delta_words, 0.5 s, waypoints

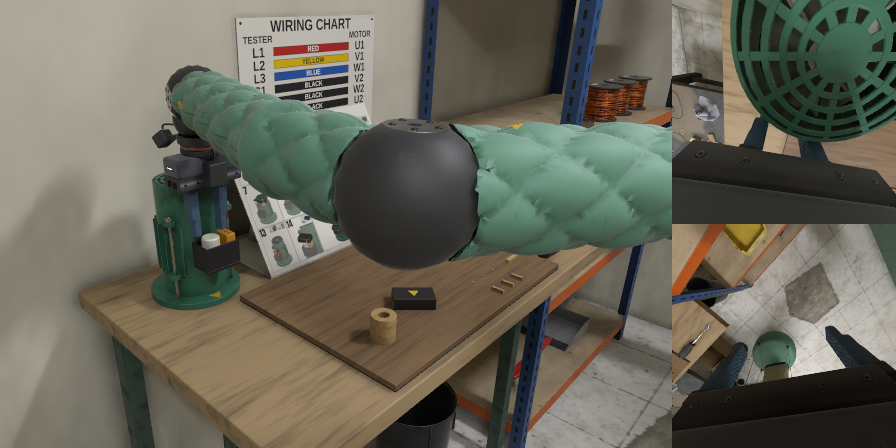R 899 163 1300, 0 100 0, 96 0 29, 110. L -207 343 830, 0 100 0, 71 0 71, 37. Base. Camera 1296, 0 38 93, 100 0 0

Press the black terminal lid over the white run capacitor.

R right 1 tipaway 0 L right 92 up 15 near 3 cw 12 open 16
